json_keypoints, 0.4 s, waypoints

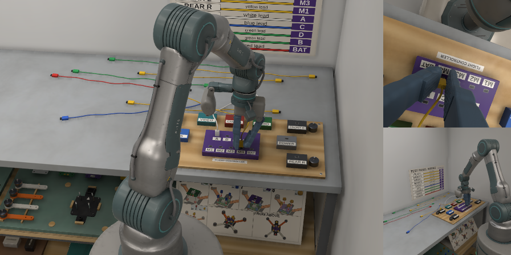R 306 -311 829, -17 12 -98, 35 94 5, 11. Base. Camera -881 94 1964, 74 -17 -65, -24 -97 -3
{"arm": {"points": [325.7, -325.0, 946.0, 300.1, -325.2, 827.8, 310.9, -296.2, 829.5]}, "base": [0.0, 0.0, 0.000]}

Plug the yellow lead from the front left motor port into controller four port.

{"arm": {"points": [301.4, -316.3, 946.3, 297.5, -318.9, 825.9, 304.4, -299.7, 827.0]}, "base": [0.0, -0.3, 0.000]}
